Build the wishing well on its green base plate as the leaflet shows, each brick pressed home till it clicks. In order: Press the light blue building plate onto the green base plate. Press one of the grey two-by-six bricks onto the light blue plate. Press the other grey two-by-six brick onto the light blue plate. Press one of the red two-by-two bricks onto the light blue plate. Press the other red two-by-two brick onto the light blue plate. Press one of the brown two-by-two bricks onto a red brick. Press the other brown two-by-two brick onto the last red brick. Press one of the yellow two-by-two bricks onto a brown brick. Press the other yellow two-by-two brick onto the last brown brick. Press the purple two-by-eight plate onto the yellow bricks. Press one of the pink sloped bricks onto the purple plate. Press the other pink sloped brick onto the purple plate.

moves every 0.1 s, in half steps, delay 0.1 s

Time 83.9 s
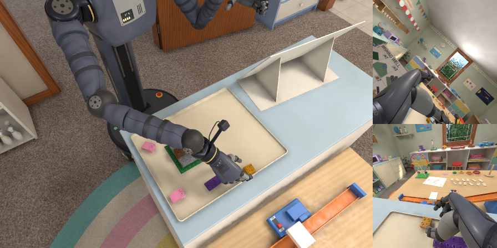C557 R540699335559575530545500411029t515516624i515577625m506543574r490540566l478539559e426659374 L544625447476502403405518524096t515512623i521394624m504394625r487393622l472396602e510698537

hold
hold
R512516509t500505500i500495500
R524530514
R528534516498500501500i500495500
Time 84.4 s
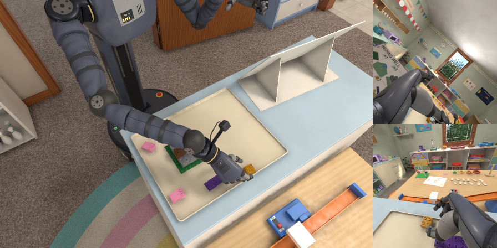C557 R541702336559575530545500411025t515519624i515575625m506543574r490540566l478539559e428659375 L544625447476502403405518524096t515512623i521394624m504394625r487393622l472396602e510698537

R523528513t500504500i500495500
R515520509
R508512504t500504500i500495500
R504504502t500504500i500495500
Rt500504500i500495500
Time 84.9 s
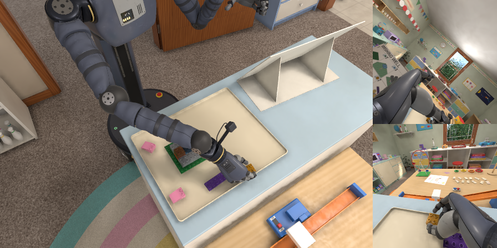C557 R546708338559576529545500411016t515524624i516568625m506543574r490540566l478539559e434660380 L544625447476502403405518524096t515512623i521394624m504394625r487393622l472396602e510698537

Rt500504500i500495500
Rt500504500i500495500
Rt500504500i500495500
Rt499504500i500495500
Rt499504500i500494500
